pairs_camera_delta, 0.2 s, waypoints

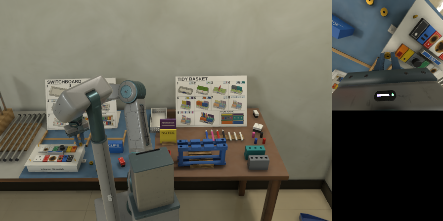R -452 170 1597, 2 84 54, -80 34 -50, 19. Base. Camera 1064, -2 -84 -54

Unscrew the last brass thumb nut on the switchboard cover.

position x=+0 y=+0 z=+0 rotation rx=+0.0 ry=+0.4 rz=+0.2 grip=-19 | base forward=+0 left=+0 turn_left=-0.1
